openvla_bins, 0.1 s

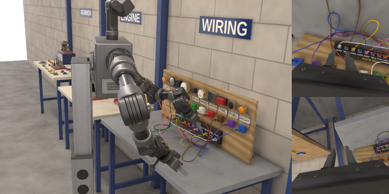R 170 339 1492, 62 61 49, -43 -26 87, 30. L 312 178 1956, 55 67 50, -47 -24 85, 30. Base. Camera 865, 3 -96 -27

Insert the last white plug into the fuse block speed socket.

128 128 128 128 128 128 69 121 127 124 128 128 128 69 128 128 128
